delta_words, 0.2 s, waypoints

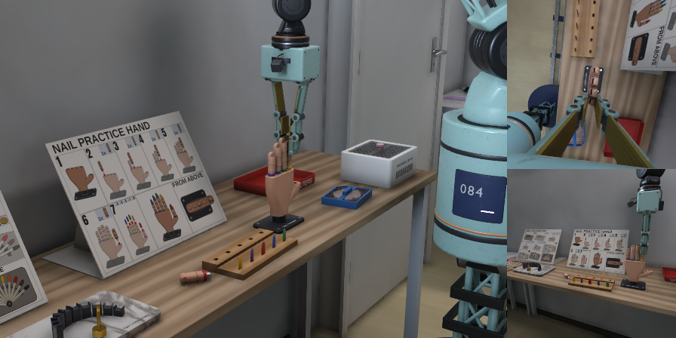R 88 426 1695, 0 100 0, -82 0 57, 16. Camera 623, 0 28 96, 100 0 0

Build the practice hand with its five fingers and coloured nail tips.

R down 5 close 16
